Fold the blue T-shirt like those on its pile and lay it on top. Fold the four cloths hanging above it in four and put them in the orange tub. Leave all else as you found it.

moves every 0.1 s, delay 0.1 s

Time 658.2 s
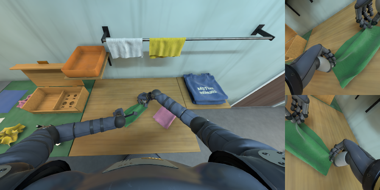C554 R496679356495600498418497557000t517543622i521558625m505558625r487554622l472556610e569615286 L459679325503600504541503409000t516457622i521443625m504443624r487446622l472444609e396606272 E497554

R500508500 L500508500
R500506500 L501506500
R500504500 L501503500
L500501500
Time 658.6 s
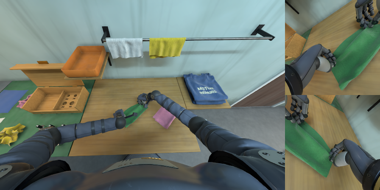C554 R496682357495600498418497557000t517543622i521558625m505558625r487554622l472556610e568615286 L459682325503600504542503409000t516457622i521443625m504443624r487446622l472444609e397608272 E497554

hold
hold
R501500499 L500499500
R501495499501499501500 L501494499501499501500
R502488498 L501487498
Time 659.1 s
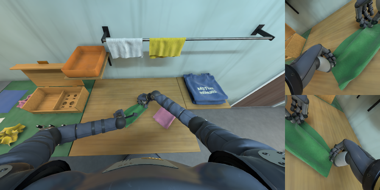C554 R496682356495600498418497557000t517543622i521558625m505558625r487554622l472556610e568616286 L459682325502600504542503409000t516457622i521443625m504443624r487446622l472444609e397608272 E497554

R502479498501500502500 L503479497502500501500
R503473497502500503500 L502474497503500501500e495493503
R503471497502500503500 L502471497503500501500e495493504
R503472497502500502500 L502471497503500501500e496494504
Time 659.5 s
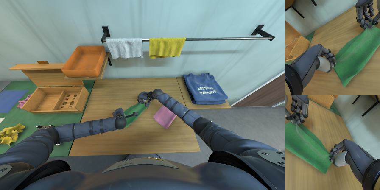C554 R497671355491600501418492556000t517543622i521558625m505558625r487554622l472556610e574615284 L460671324501600509542507410000t516457622i521443625m504443624r487446622l472444609e395606272 E497554

R502475497501500502500 L503475497503500502500
R502478497501500502500 L502478497
R502483498501500502500 L502483498501500501500
R502488499 L501488499
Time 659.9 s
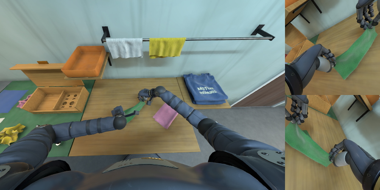C554 R498661354489599503418489556000t517543622i521558625m505558625r487554622l472556610e578614283 L461661323499599512542511410000t516457622i521443625m504443624r487446622l472444609e395604273 E497554

R500494499 L501494499501500500500
hold
R500500500
hold
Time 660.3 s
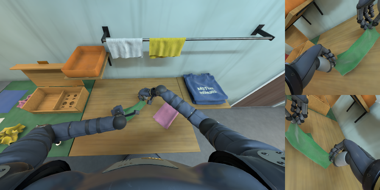C554 R498660354488599503418488556000t517543622i521558625m505558625r487554622l472556610e579614283 L461660323499599513542512410000t516457622i521443625m504443624r487446622l472444609e395604273 E497554

hold
hold
L500501501
R498503503 L498504503
R495506506 L496508505499500500500
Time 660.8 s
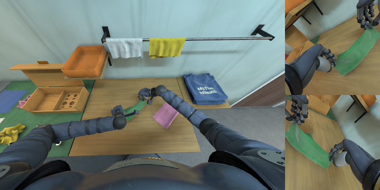C554 R498660355488599503418488556000t517543622i521558625m505558625r487554622l472556610e578614284 L461660323499599513542512410000t516457622i521443625m504443624r487446622l472444609e394604273 E497554

R492511509499499499500 L493512508
R491515511 L492516510499499499500
R490516512499499499500 L491517511498499499500
R491517511499499498500 L491516510498499499500e498497502
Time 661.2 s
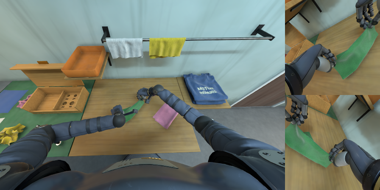C554 R495665358489599502417490555000t517543622i521558625m505558625r487554622l472556610e574614286 L458666327499599511543510410000t516457622i521443625m504443624r487446622l472444609e394604273 E497554

R492518510 L492514510498499499500
R492519509499500498500 L492514509498500499500
R493519508 L493513508
R493519508499500498500 L493511507498500499500
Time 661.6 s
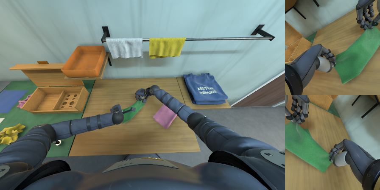C554 R491673363492600500417493555000t517543622i521558625m505558625r487554622l472556610e566613290 L455672331501600508543507410000t516457622i521443625m504443624r487446622l472444609e394604273 E497554

R494519506499500498500 L495509506498500499500
R495516505500500498500 L495507506498500499500
R497512504 L497505504
R499508502500500499500 L498503502
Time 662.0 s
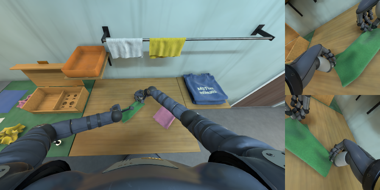C554 R489681365495600499416496555000t517543622i521558625m505558625r487554622l472556610e558612293 L453676333502600505543503410000t516457622i521443625m504443624r487446622l472444609e394603273 E497554

R500504501
hold
L500500500
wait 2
R499500501t499504498i499494498m500498499r500502500l500502500
